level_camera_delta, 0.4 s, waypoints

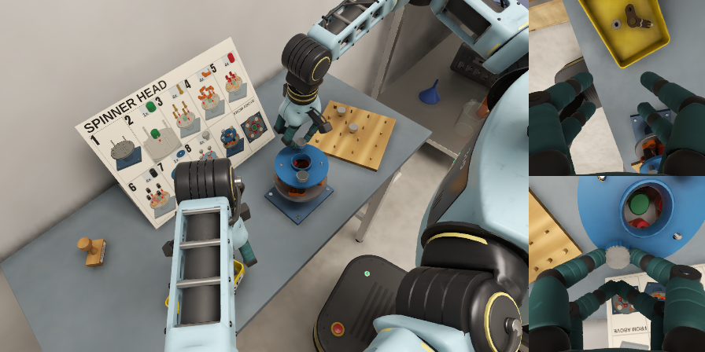R 46 580 506, -5 100 7, -83 0 -55, 17, tips 18 -16 130, 19 18 131, -19 4 126, -19 -5 126. L -90 564 224, 0 100 0, -50 0 86, 46, tips 19 31 131, 19 -31 131, -19 -32 131, -19 31 131. Base. Camera 739, -4 82 56, 100 5 0

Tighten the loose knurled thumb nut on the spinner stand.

R520500500500634499485t500532481i500454465m500469474r500531475 L500500500500500500499t500500500i500500500m500500500r500500500 B500500500
